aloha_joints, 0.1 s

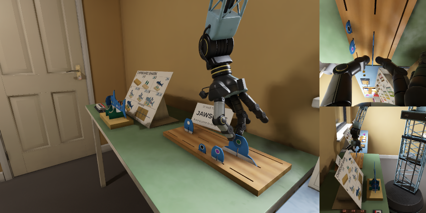R joints 78 82 34 96 84 -53 -110, 383 -538 94, -27 -22 -94, 64 -77 0, 14, tips 0 -20 175, 30 124 157, 0 17 178, -30 125 157. Torso joints 817. Camera -100 -380 298, 96 15 -25, 15 -99 -2
[1.356, 1.427, 0.599, 1.671, 1.466, -0.917, -1.928, 0.09, 0.000, -0.020, 0.175, 0.030, 0.124, 0.157, 0.000, 0.017, 0.178, -0.030, 0.125, 0.157, 0.817]

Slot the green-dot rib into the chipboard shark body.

[1.352, 1.435, 0.595, 1.664, 1.461, -0.912, -1.925, 0.05, 0.000, -0.017, 0.175, 0.030, 0.124, 0.157, 0.000, 0.013, 0.178, -0.030, 0.125, 0.157, 0.817]
